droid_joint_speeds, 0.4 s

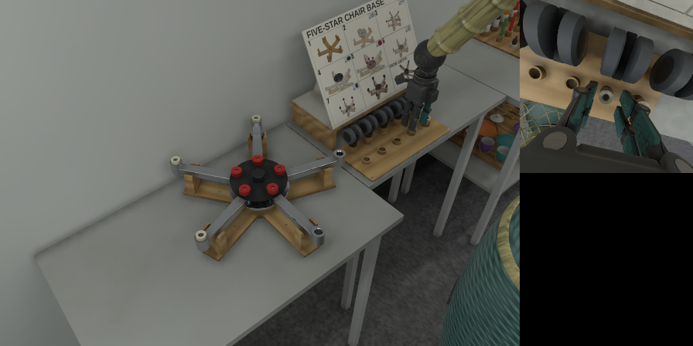R joints 162 31 -30 118 -30 -32 3, 509 -594 55, 0 0 -100, -30 -95 -1, 40. Torso joints 532. Camera 192 629 1033, 43 -56 -71, -82 -57 -4

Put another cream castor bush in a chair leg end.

[-0.06, 0.02, 0.01, 0.00, -0.01, 0.06, 0.01, 0.64, 0.000]
